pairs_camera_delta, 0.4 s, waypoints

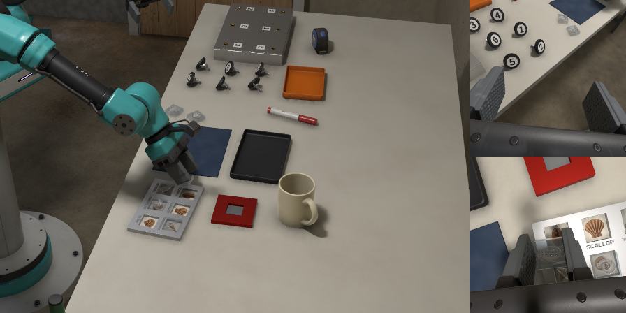R -111 36 1770, 53 80 30, -33 52 -79, 34. L -229 -411 2217, 46 80 -38, -87 32 -38, 94. Camera 1149, 1 -80 -60

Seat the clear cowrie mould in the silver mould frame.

R: position x=+11 y=+20 z=-10 rotation rx=-0.9 ry=-3.3 rz=-2.3 grip=-34 | L: position x=+0 y=+0 z=+0
